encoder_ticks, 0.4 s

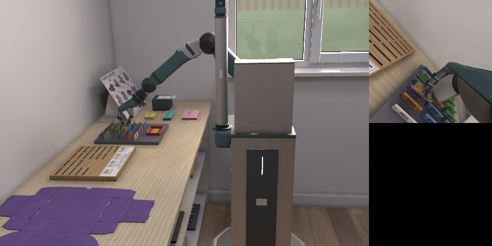R joints -86 37 92 8 -7, 100 663 94, 8 10 -99, -2 100 9, 0, tips 15 39 124, 24 52 126, 7 53 125. Torso joints 532. Base. Camera -1723 89 698, 94 14 -31, 14 -99 -4
1073,2465,3100,2142,1967,0,15,39,124,24,52,126,7,53,125,532,0,0,2048

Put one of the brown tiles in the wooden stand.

1074,2465,3100,2142,1966,0,16,45,122,23,49,125,7,51,124,532,-104,0,2048
